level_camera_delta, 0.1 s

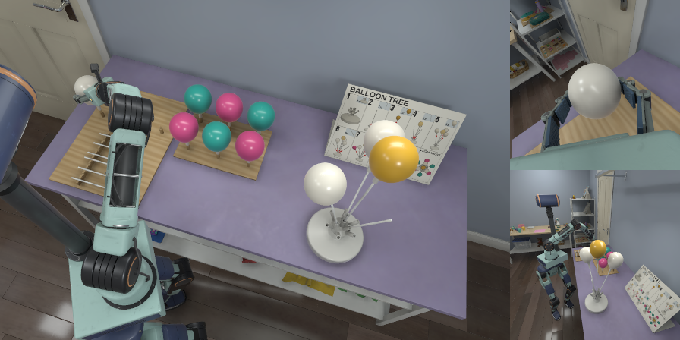R -567 1058 919, -60 59 54, 67 0 74, 96. Base. Camera 1225, 4 87 49, 100 -5 0

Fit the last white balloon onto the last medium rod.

R512476492500500501495
